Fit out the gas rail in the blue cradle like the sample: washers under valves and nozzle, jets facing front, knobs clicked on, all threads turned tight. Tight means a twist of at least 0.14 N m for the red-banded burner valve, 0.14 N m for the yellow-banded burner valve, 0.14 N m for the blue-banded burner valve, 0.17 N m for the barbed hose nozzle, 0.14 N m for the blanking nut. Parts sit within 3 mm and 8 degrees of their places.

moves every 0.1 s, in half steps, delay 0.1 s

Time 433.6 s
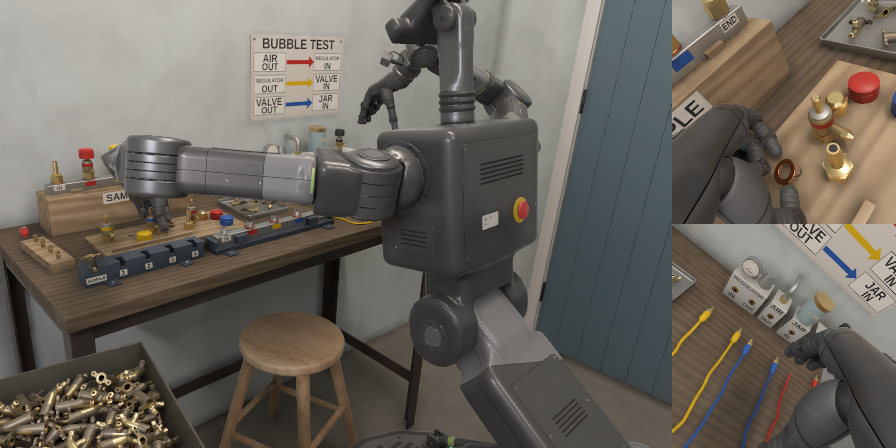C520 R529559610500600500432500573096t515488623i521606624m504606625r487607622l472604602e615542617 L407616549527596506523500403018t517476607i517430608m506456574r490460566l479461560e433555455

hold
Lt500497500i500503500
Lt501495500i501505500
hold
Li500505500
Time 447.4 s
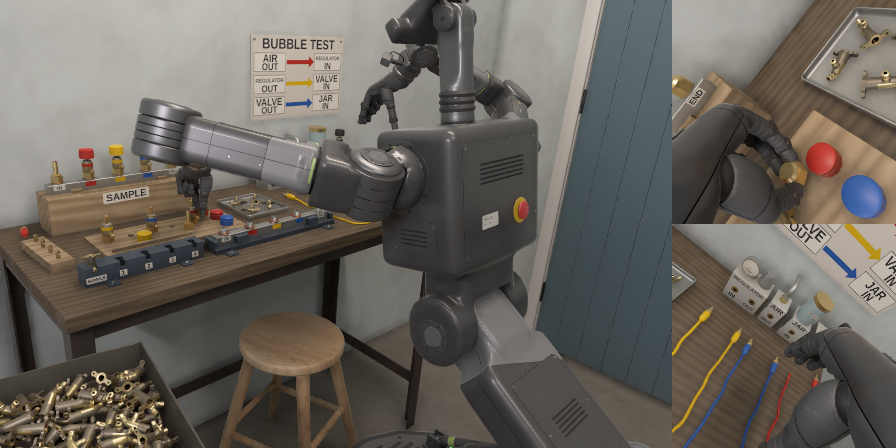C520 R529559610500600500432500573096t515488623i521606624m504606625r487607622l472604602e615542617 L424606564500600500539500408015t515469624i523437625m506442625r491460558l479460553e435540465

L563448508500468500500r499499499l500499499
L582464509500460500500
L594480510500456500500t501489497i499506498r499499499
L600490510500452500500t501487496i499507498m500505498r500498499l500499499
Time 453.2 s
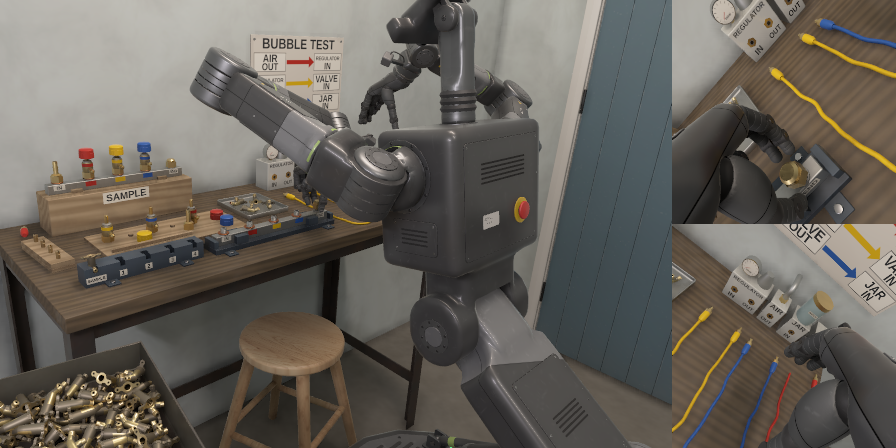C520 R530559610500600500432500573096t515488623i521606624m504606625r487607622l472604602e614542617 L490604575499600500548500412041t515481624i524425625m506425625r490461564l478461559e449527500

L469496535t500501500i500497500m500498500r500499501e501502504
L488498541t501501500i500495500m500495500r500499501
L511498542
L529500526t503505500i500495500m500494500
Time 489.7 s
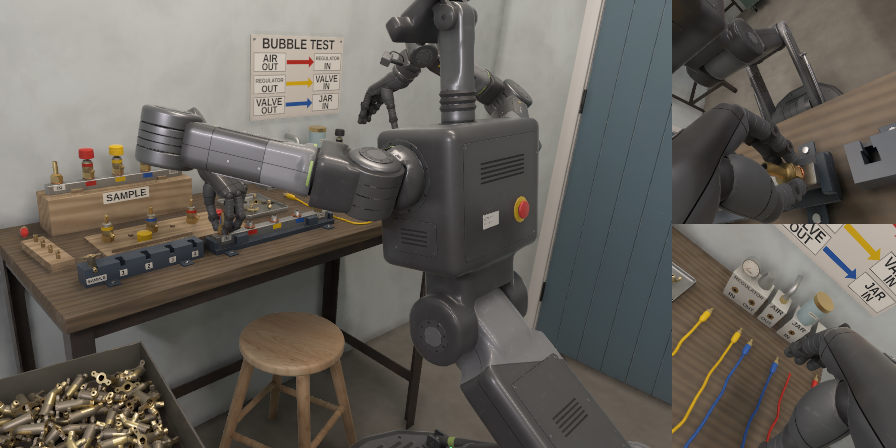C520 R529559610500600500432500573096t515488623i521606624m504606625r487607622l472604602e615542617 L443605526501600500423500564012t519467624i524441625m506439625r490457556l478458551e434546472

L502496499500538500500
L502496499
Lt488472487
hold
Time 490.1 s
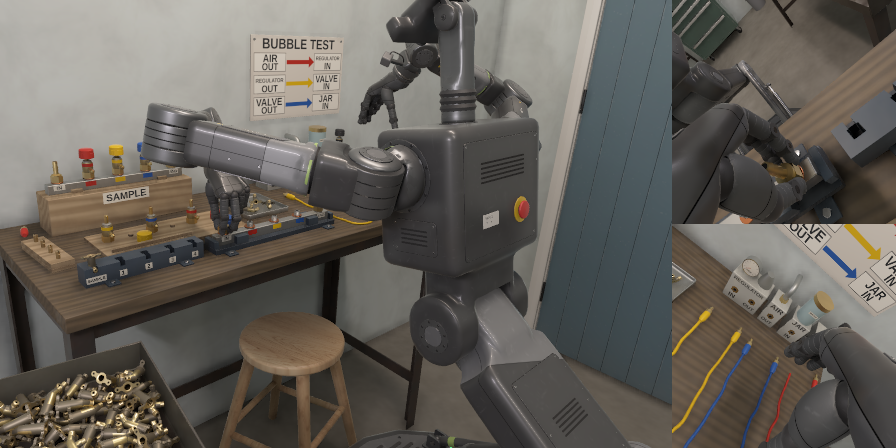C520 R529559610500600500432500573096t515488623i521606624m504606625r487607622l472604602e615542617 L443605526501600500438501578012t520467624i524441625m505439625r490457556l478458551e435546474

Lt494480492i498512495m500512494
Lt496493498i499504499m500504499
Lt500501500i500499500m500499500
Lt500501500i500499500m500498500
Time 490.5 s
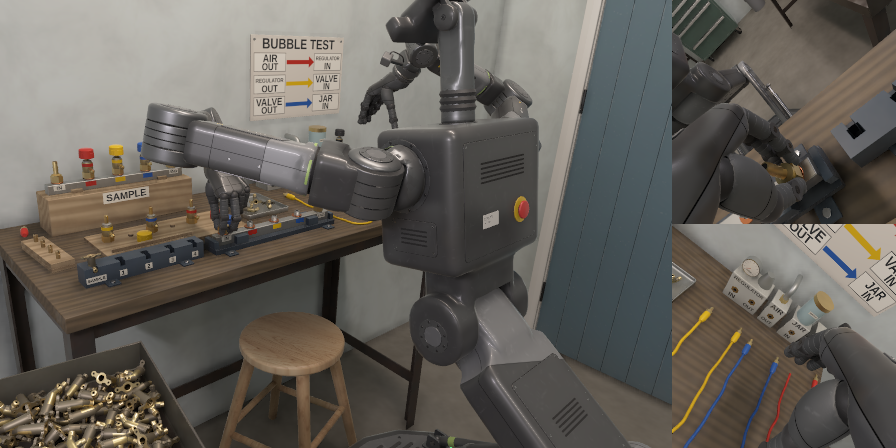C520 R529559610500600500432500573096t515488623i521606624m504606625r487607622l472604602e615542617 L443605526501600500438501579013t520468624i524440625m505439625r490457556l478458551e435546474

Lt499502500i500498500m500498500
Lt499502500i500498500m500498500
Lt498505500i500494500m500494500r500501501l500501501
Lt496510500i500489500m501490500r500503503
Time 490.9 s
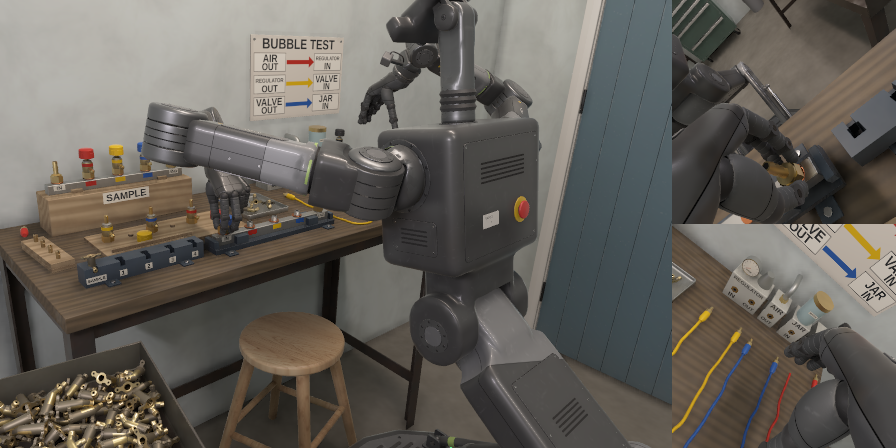C520 R529559610500600500432500573096t515488623i521606624m504606625r487607622l472604602e615542617 L443605527501600500439500579020t520471624i524436626m505435625r490458556l478458551e435546474

Lt496508500i500491500m501493500r500502506l501502505
Li500495500r500501504l501501504
Lt498501500r500500503l501502504
Lr500499504l501502503
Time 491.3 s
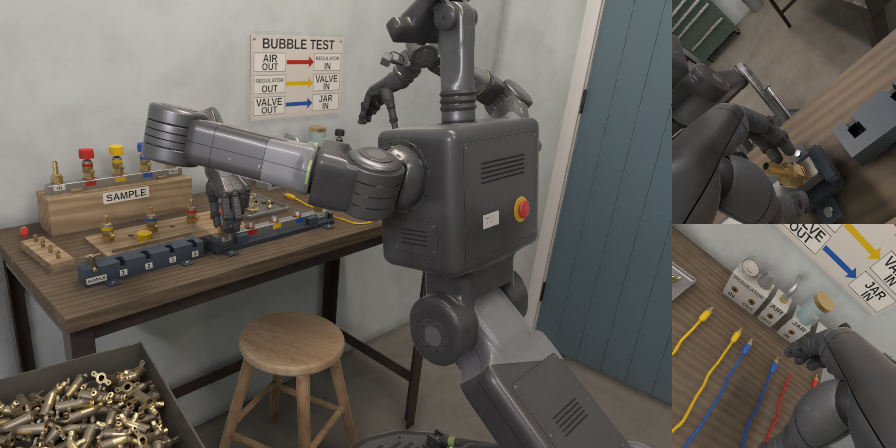C520 R529559610500600500432500573096t515488623i521606624m504606625r487607622l472604602e615542617 L443605527501600500439500579036t516479624i524427626m506428625r490460561l479460556e435546474

L502496499
L502484499500494500500r500499503l500500502
L502470499500486500500r500500502e502482493
L499458498500472500500
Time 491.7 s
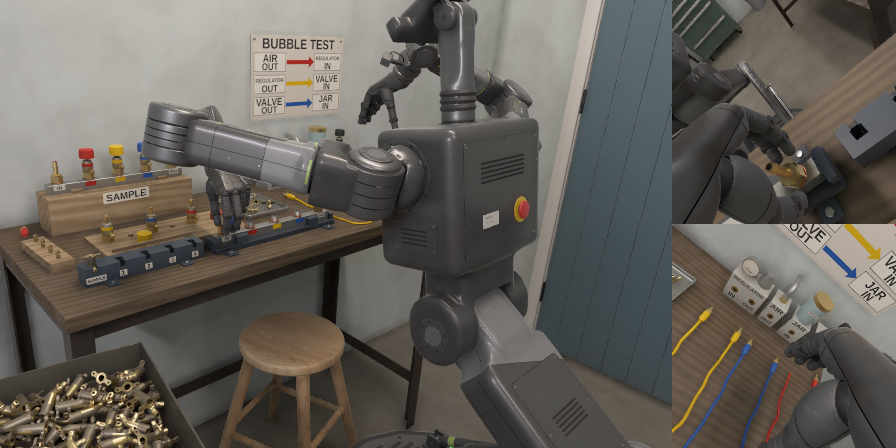C520 R529559610500600500432500573096t515488623i521606624m504606625r487607622l472604602e615542617 L443602527501600500435501576036t515479624i524427626m506428625r490459565l479462558e435544474

L497454500500460500500r500501501l500499501
L497450502500446500500
L495448506500436500500
L491452512500426500500e502482466
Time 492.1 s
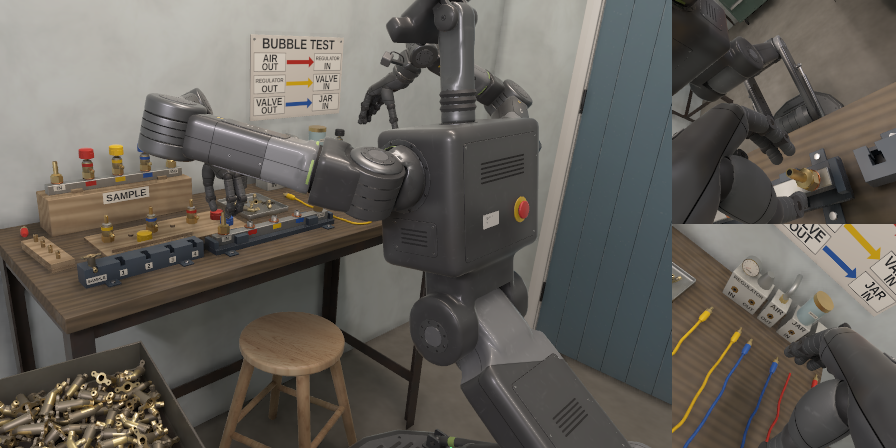C520 R529559610500600500432500573096t515488623i521606624m504606625r487607622l472604602e615542617 L443592528501600500413500549036t515479624i524427626m506428625r490460566l479461559e435542469

L488462514500420500500t500499500i500502500m500501500e501486464
L486474515500418500500t500495499i500504499m500502499e500492460
L486486518500418500500t500499500i500501500m500501500e499500458
L484492519500416500500e501500452
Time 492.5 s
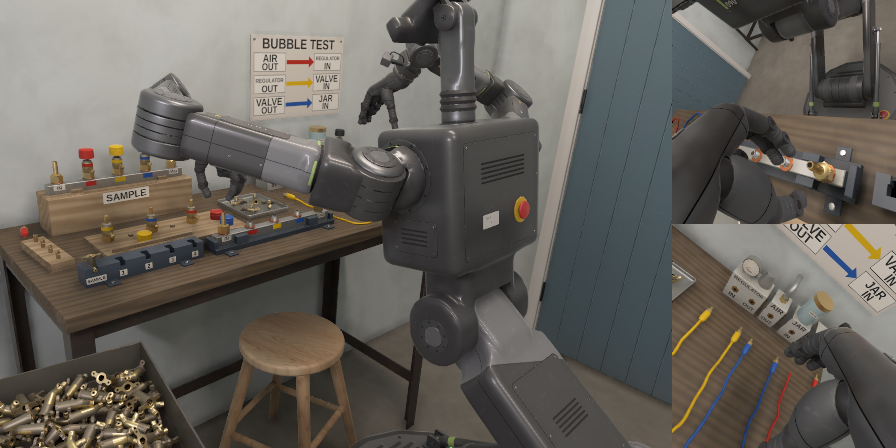C520 R529559610500600500432500573096t515488623i521606624m504606625r487607622l472604602e615542617 L440587531501600500400501494031t516476624i524430625m506430625r490460566l479461559e435539460

L484496519500416500500i500499500e504502452
L484498519498416501500e506500448
L484498519498416501500e507498452
L486498521501416502500e509498451
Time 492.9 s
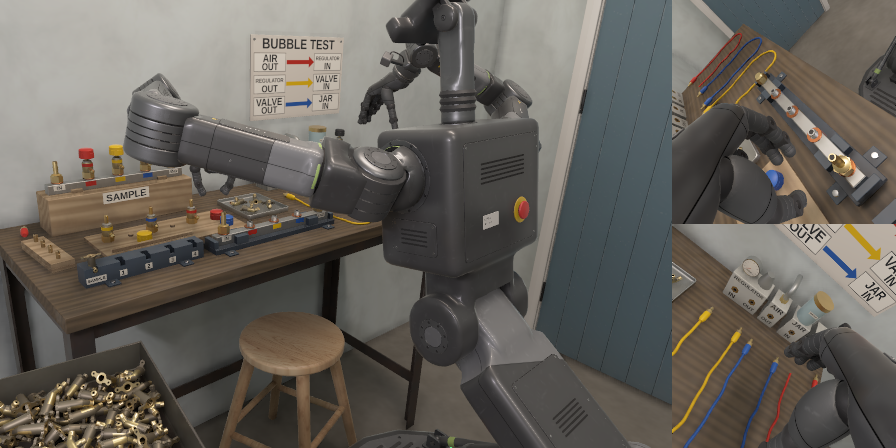C520 R529559610500600500432500573096t515488623i521606624m504606625r487607622l472604602e615542617 L436587535501600499421500439033t515477624i524429625m506429625r490460566l479461559e436539450

L486498521501416502500e511494452
L487498520500416500500e511490462
L486498521500416500500e513480470
L486496521500416500500
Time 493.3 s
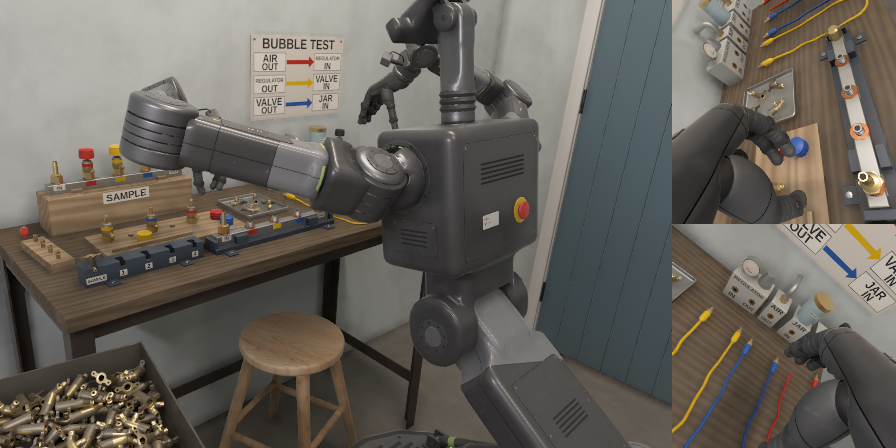C520 R529559610500600500432500573096t515488623i521606624m504606625r487607622l472604602e615542617 L433587540501600499469500405033t515477624i524429625m506429625r490460566l479461559e438537443

L486496521500416500500e508480491
L486498521500416500500e504484502
L486498521500416503500e500484517
L486498521500414503500e499478533
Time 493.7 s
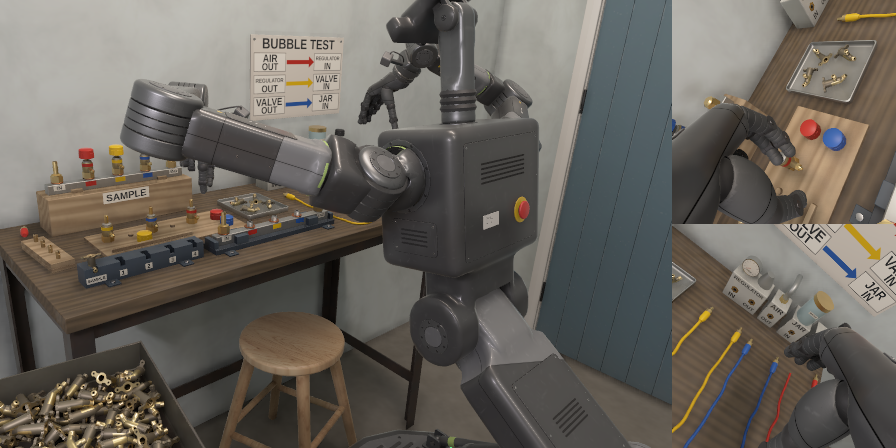C520 R529559610500600500432500573096t515488623i521606624m504606625r487607622l472604602e615542617 L429587544501600500527499404033t515477624i524429625m506429625r490460566l479461559e440533443

L486498521500414500500e496482545
L484498522500416500500
L484496522500414500500
L484496519498414501500
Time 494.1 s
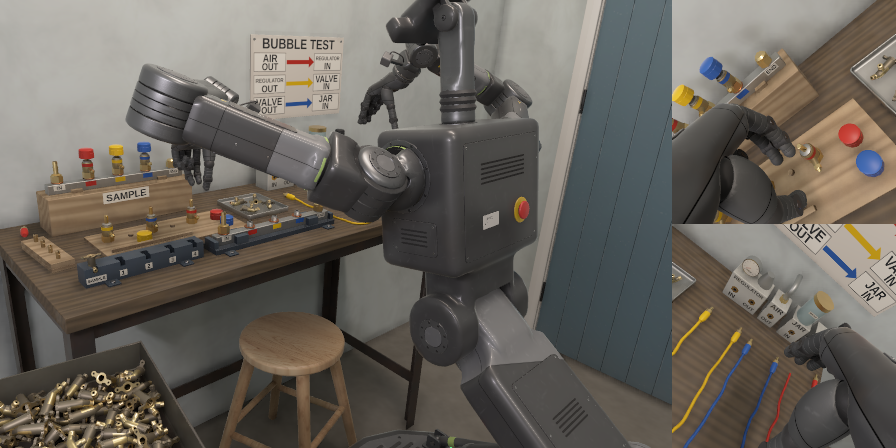C520 R529559610500600500432500573096t515488623i521606624m504606625r487607622l472604602e615542617 L426587549501600500576499435033t515477624i524429625m506429625r490460566l479461559e439528454

L484498519500414500500e512464593
L486498521500416500500
L486498521498416501500
L486498521498414501500
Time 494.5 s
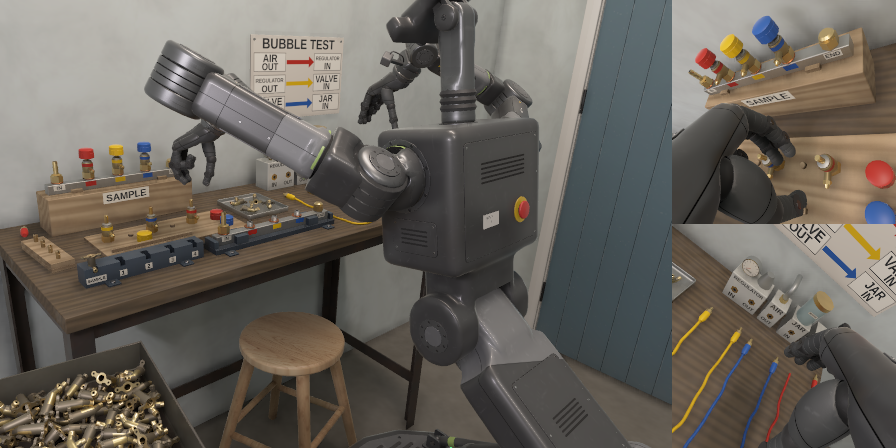C520 R529559610500600500432500573096t515488623i521606624m504606625r487607622l472604602e615542617 L423587553501600500599499489033t515477624i524429625m506429625r490460566l479461559e442522472

L484502519500416503500e524496599
L486510518501420502500e524506592
L490520513500426500500e520520587
L493528508500438500500
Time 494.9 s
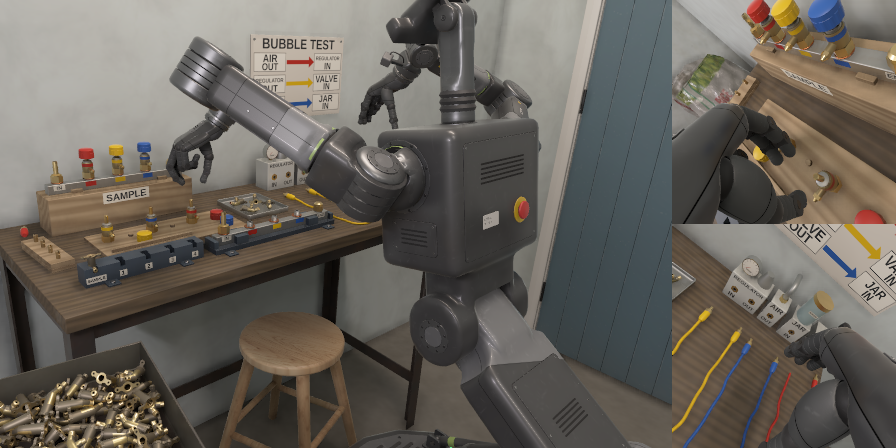C520 R530559610500600500432500573096t515488623i521606624m504606625r487607622l472604602e615542617 L420589557501600500589499545033t515477624i524429625m506429625r490460566l479461559e446523491

L495534504500450500500
L498532501500464500500
L500524500500476500500
L500512497500488500500
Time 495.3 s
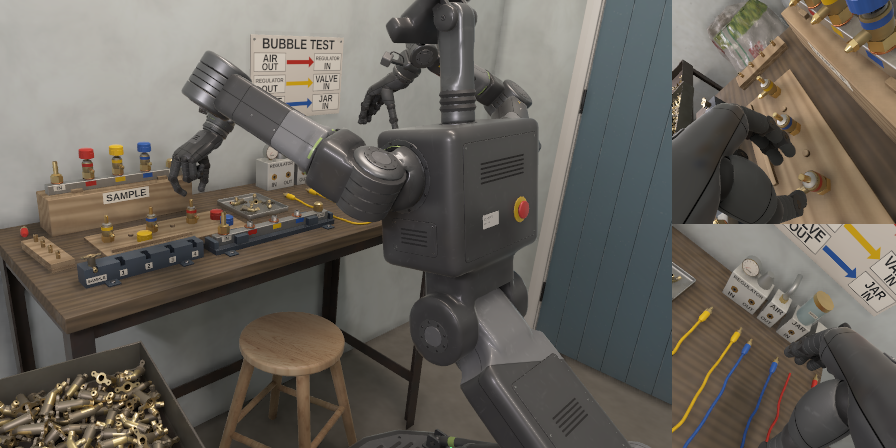C520 R529559610500600500432500573096t515488623i521606624m504606625r487607622l472604602e615542617 L419596558501600500573499568033t515477624i524429625m506429625r490460566l479461559e447529499

L500504497
hold
L500498497500500500500
L499500498
L499512498501496502500
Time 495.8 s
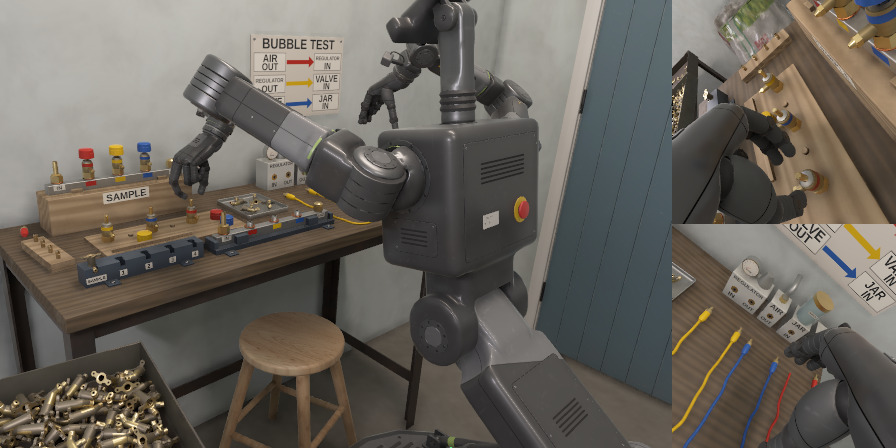C520 R530559610500600500432500573096t515488623i521606624m504606625r487607622l472604602e615542617 L419596558501600500572500570033t515477624i524429625m506429625r490460566l479461559e447530500

L498524497500494503500
L498530497
L499530498500498500500
L500528497
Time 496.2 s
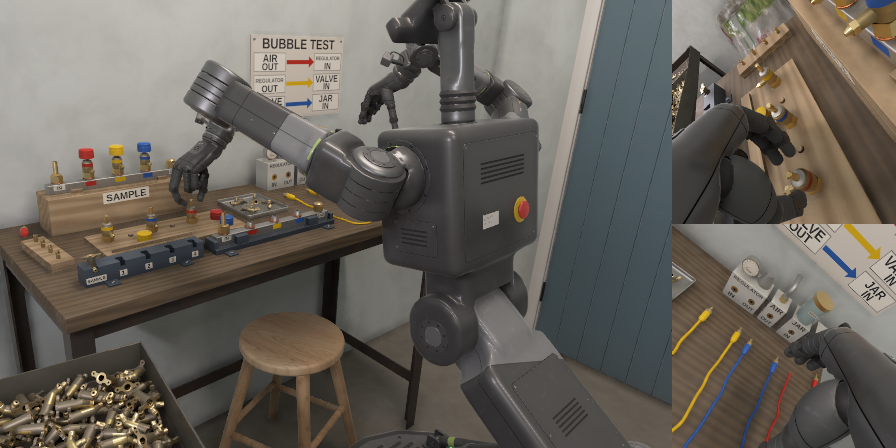C520 R530559610500600500432500573096t515488623i521606624m504606625r487607622l472604602e615542617 L419602558500600500570501572033t515477624i524429625m506429625r490460566l479461559e447533501

L500526497e500510507
L500520497
L500512497
L500506497
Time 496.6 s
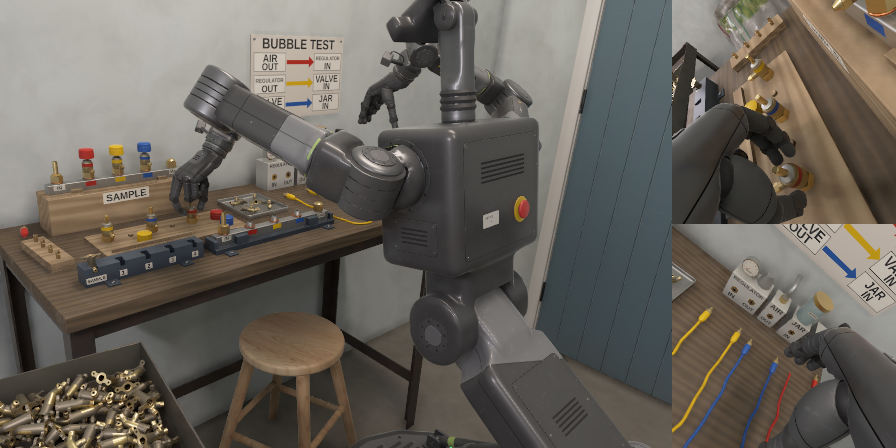C520 R530559610500600500432500573096t515488623i521606624m504606625r487607622l472604602e615542617 L419607558500600500570500572033t515477624i524429625m506429625r490460566l479461559e447535502

hold
hold
Lt500498500i500502500m500502500
Lt500496500i500504500m500504500
Lt500496500i500504500m500504500
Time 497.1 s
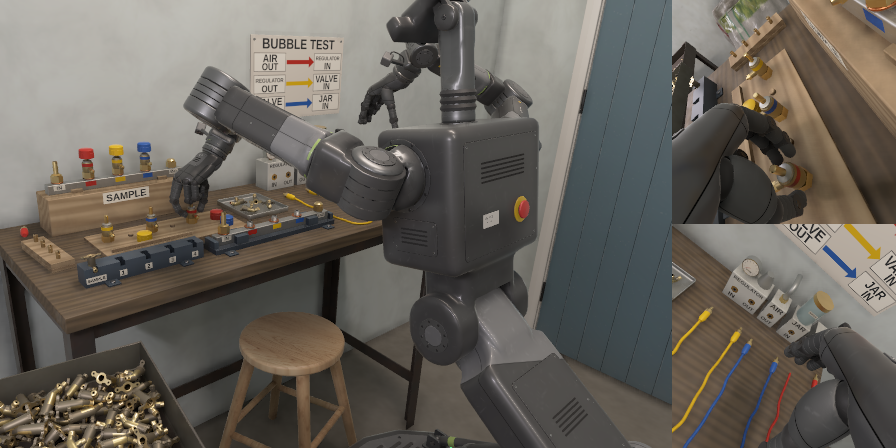C520 R530559610500600500432500573096t515488623i521606624m504606625r487607622l472604602e615542617 L419607558500600500570500572030t515476624i524431625m506431625r490460566l479461559e447535502

Lt500496500i500504500m500504500
Lt500496500i500504500m500504500
Li500504500m500504500
Lt499497500i500504500m500505500
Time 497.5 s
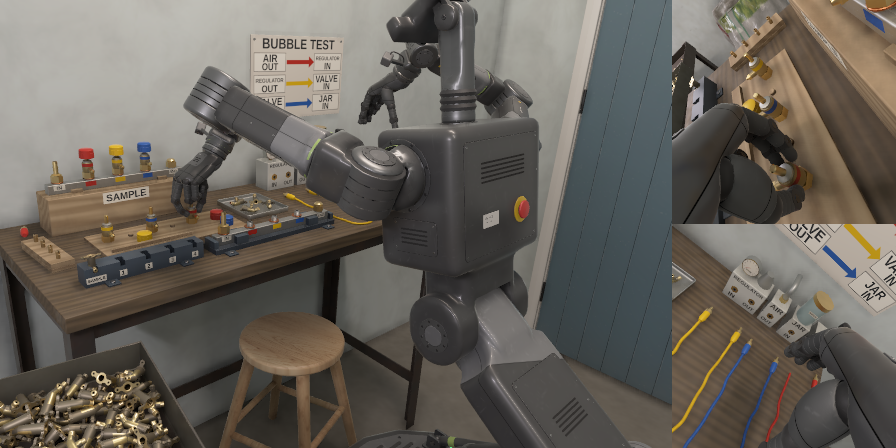C520 R530559610500600500432500573096t515488623i521606624m504606625r487607622l472604602e615542617 L419607558500600500570500572020t516471624i524436625m506436625r490460566l479461559e447535502

Lt499496500i500505500m500505500
Lt500501500i500505500m501500500
Lt500499500i500501500m500501500
Lt501492498i499502499m500503498r500500499l500500499
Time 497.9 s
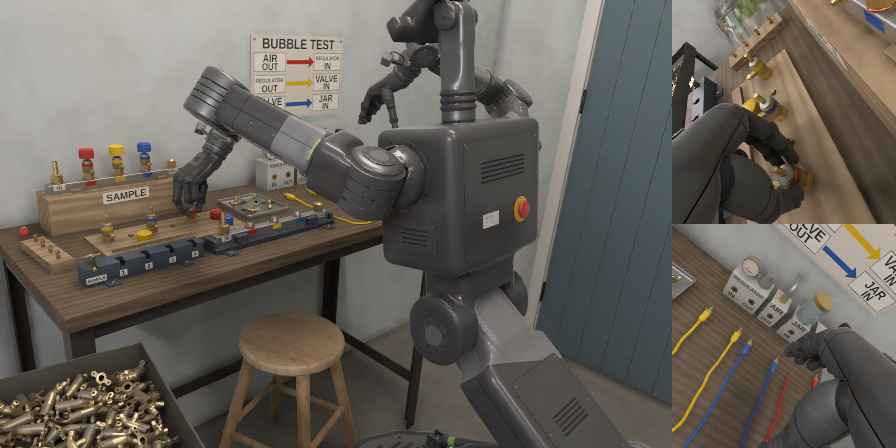C520 R530559610500600500432500573096t515488623i521606624m504606625r487607622l472604602e615542617 L419607558500600500570500572018t515472625i524439626m507438625r490460566l479461559e447535502

Lt501485496i499504498m499506497r500500497l501500497
Lt501488497i499504499m500505498
Lt501488496i499505498m500505498r500500497
Lt501489497r500500497l501500498
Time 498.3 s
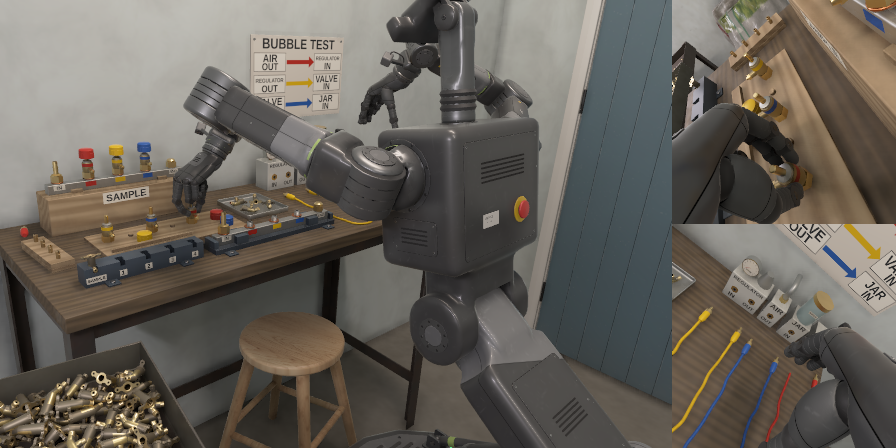C520 R530559610500600500432500573096t515488623i521606624m504606625r487607622l472604602e615542617 L419607558500600500570500572016t515469624i524439625m506438625r490460563l479461557e447535502

Lm500506498l500500498
Lr500500497l500500498
Lr500500497l500500498
hold
L499498498r500499497l500499498
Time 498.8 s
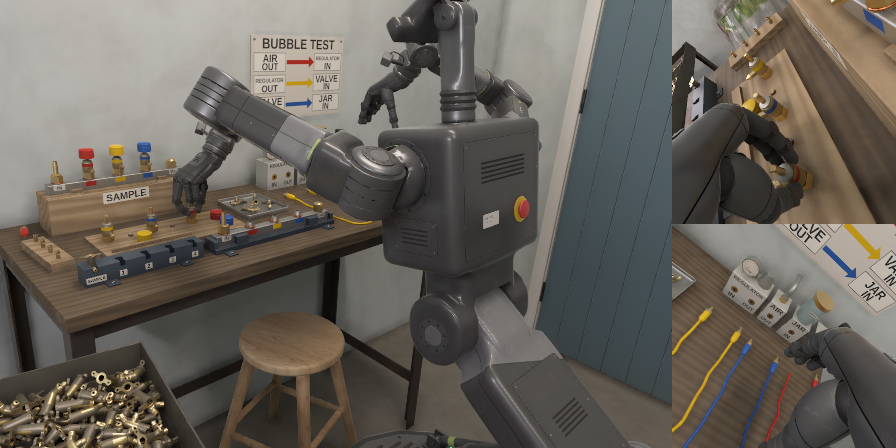C520 R530559610500600500432500573096t515488623i521606624m504606625r487607622l472604602e615542617 L419607558500600500570500572016t515469624i524439625m507438625r490460559l479461553e447535502

L498498497
hold
Lt501488497r499499499l500499499
Lt501487496i499506498
Lr500499499l500499499
L500488497t501486496m499507497r500498499
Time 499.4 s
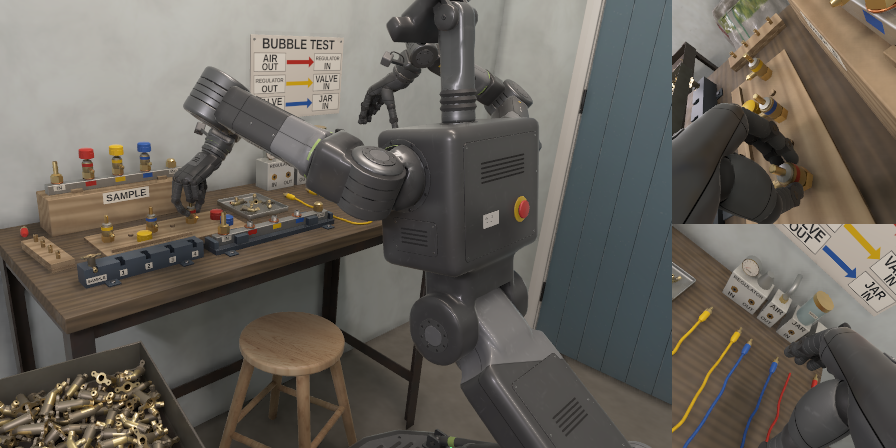C520 R530559610500600500432500573096t515488623i521606624m504606625r487607622l472604602e615542617 L418607558500600500570500572015t515469624i524439625m507439625r490459557l478459551e447535502

L502472496
L514454492
L531442482
L555442469500502500500t501485495i499507498m500508497
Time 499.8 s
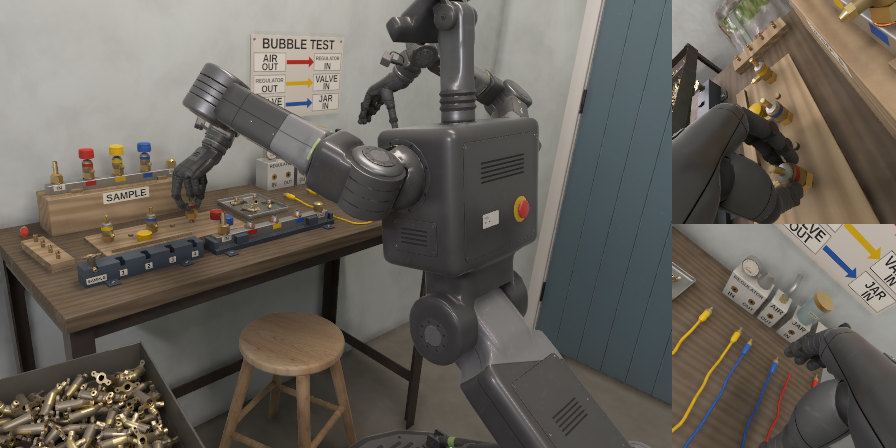C520 R529559610500600500432500573096t515488623i521606624m504606625r487607622l472604602e615542617 L420601557500600500570500572015t515469624i524439625m506439625r490457556l478459551e447531499

L581452455500504500500t501484495e502452459
L598466447500504500500e503454458
L603476444500504500500e505460464
L596484448499504498500
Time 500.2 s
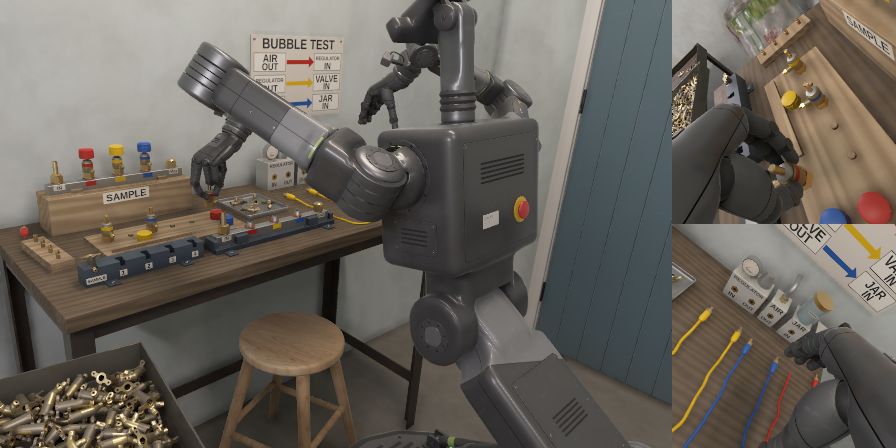C520 R530559610500600500432500573096t515488623i521606624m504606625r487607622l472604602e615542617 L436593548499600501571500570015t515469624i524439625m506438625r490457556l478459551e447521491

L581492455
L565496464499502498500e508480491
L553498471e515474496
L534498479e518472501
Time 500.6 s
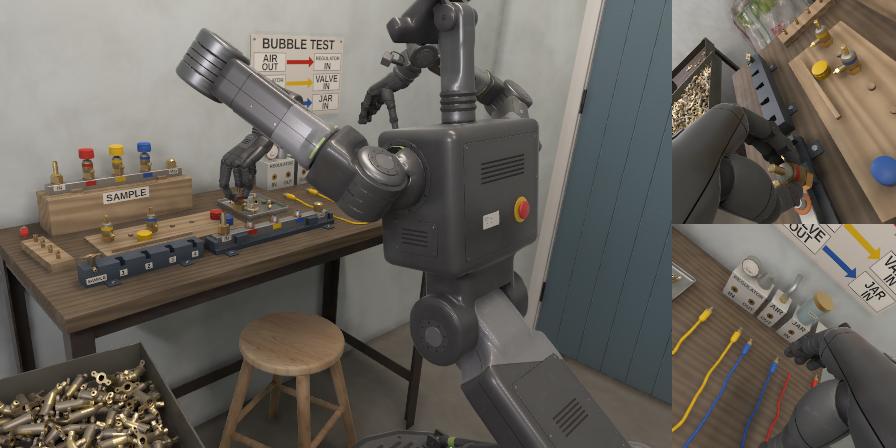C520 R529559610500600500432500573096t515488623i521606624m504606625r487607622l472604602e615542617 L452591540499600500573500568015t515469624i524439625m506438625r490457556l478459551e449516488

L517498490
hold
hold
hold
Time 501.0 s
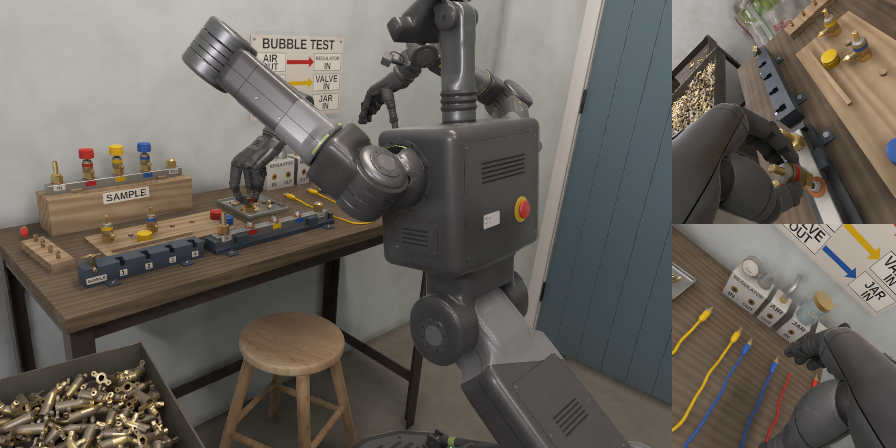C520 R530559610500600500432500573096t515488623i521606624m504606625r487607622l472604602e615542617 L455591538499600500573500568015t515469624i524439625m506438625r490457556l478459551e450514488

L502504499500496500500
L504512499500494500500
L503518498499492498500
L502518496
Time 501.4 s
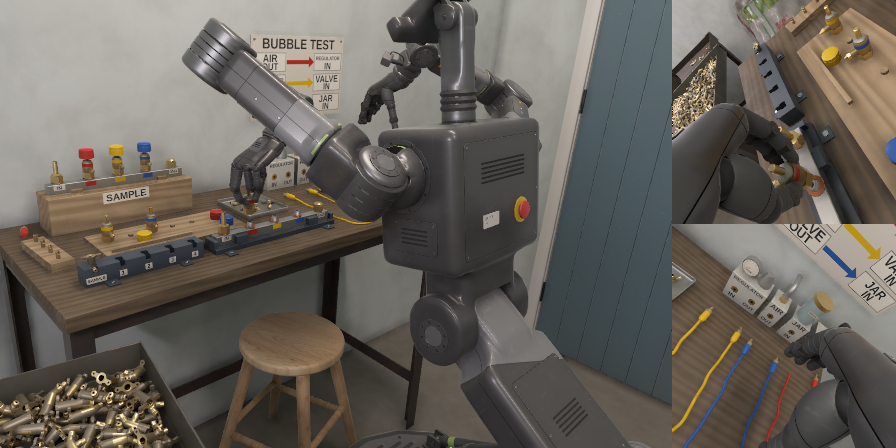C520 R530559610500600500432500573096t515488623i521606624m504606625r487607622l472604602e615542617 L456593539500600500571500570015t515469624i524439625m506438625r490457556l478459551e450516490

L500516497500496500500
L500512497
L500510497
L500510497
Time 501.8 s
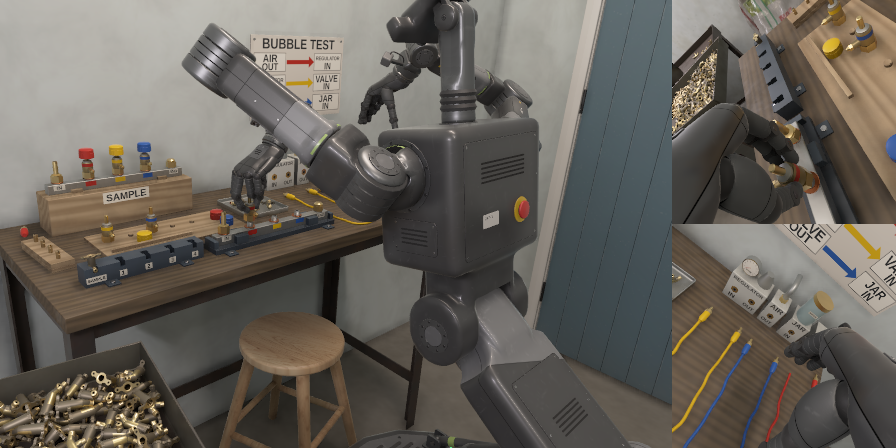C520 R530559610500600500432500573096t515488623i521606624m504606625r487607622l472604602e615542617 L456597538500600500569500572015t515469624i524439625m506438625r490457556l478459551e450517491

L500510497
L499508498
hold
hold
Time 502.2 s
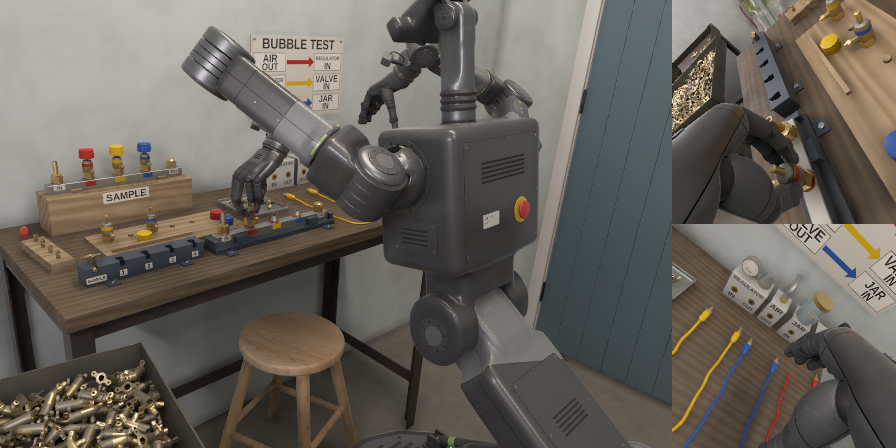C520 R530559610500600500432500573096t515488623i521606624m504606625r487607622l472604602e615542617 L456599538500600499569501572015t515469624i524439625m506439625r490457556l478459551e449518491

L499502498502510499500
L499502498502522499500
L499502498502540499500
L499502498500558500500
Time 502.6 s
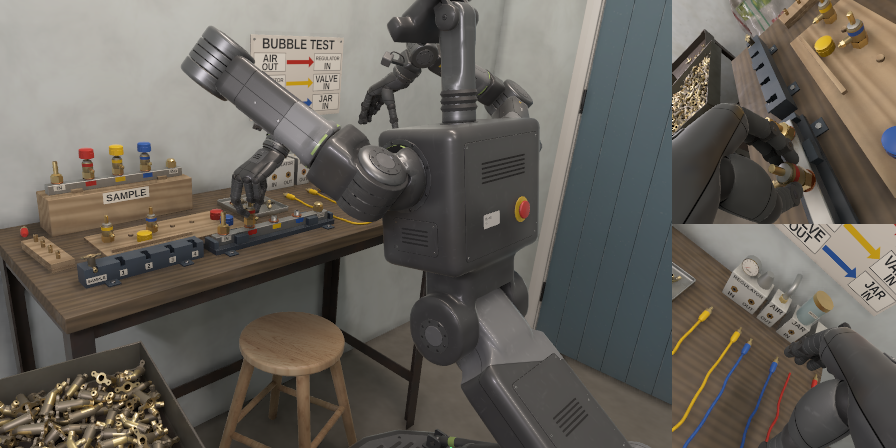C520 R530559610500600500432500573096t515488623i521606624m504606625r487607622l472604602e615542617 L456599538500600500576500565015t515469624i524439625m506439625r490457556l478459551e449518489

L499502498500584500500e488492454
L499502498502606499500
L500500497502618499500e474504405
L500500497502620499500
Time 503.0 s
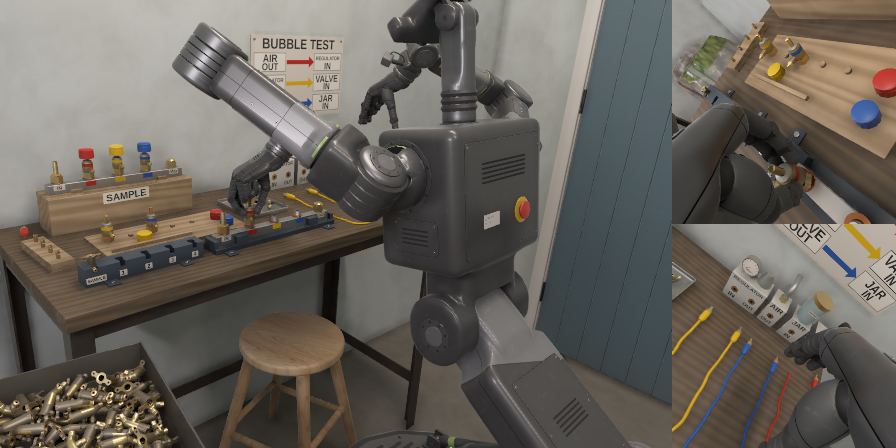C520 R530559610500600500432500573096t515488623i521606624m504606625r487607622l472604602e615542617 L456599539501600500600499509015t515469624i524440625m506439625r490457556l478459551e445517476

L502500499502622499500e463552370
L500500497502614499500t500488497i499505499m500506498
L500500497503574500500t500496499i500502499m500502499
Lt500501500i500499500m500499500
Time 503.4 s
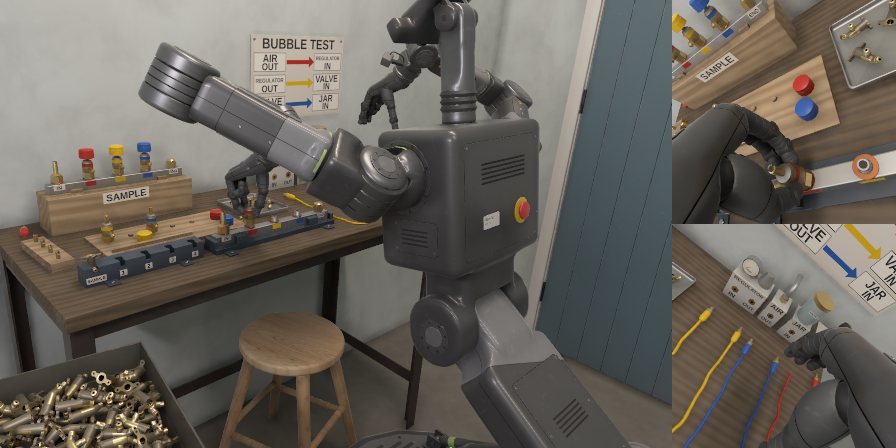C520 R529559610500600500432500573096t515488623i521606624m504606625r487607622l472604602e614542618 L456598538501600499576499436015t516470624i524440625m506439625r490457556l478459551e440527454

L500500500501506502500m500498500
Lt499501500i500498500m500498500
Lt500502500i500497500m500497500
Lt500505500i500493500m500493500r500501501l500501501
